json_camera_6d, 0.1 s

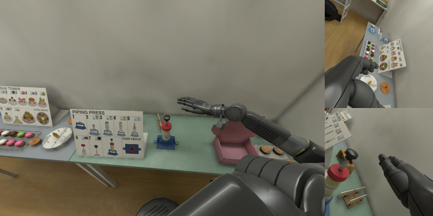R 152 41 608, -37 47 80, -70 -71 9, 30, tips 55 104 74, 27 143 97, 4 154 102, -18 145 97, -40 124 85. L -502 -42 256, -7 -29 96, 96 -29 -2, 96, tips 15 12 123, 21 -106 124, 4 -106 125, -13 -107 122, -28 -104 102. Base. Head -28 42. Camera 683, 0 -74 -67
{"right": {"position": [0.152, 0.041, 0.608], "rotation": [-0.614, 0.524, -0.590, -0.695, -0.713, 0.090], "gripper": 0.030, "thumb": [0.055, 0.104, 0.074], "index": [0.027, 0.143, 0.097], "middle": [0.004, 0.154, 0.102], "ring": [-0.018, 0.145, 0.097], "little": [-0.040, 0.124, 0.085]}, "left": {"position": [-0.502, -0.042, 0.256], "rotation": [-0.284, -0.913, -0.292, 0.957, -0.291, -0.021], "gripper": 0.096, "thumb": [0.015, 0.012, 0.123], "index": [0.021, -0.106, 0.124], "middle": [0.004, -0.106, 0.125], "ring": [-0.013, -0.107, 0.122], "little": [-0.028, -0.104, 0.102]}, "base": [0.000, 0.000, 0.000], "head": [-0.489, 0.732]}

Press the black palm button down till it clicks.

{"done": true}
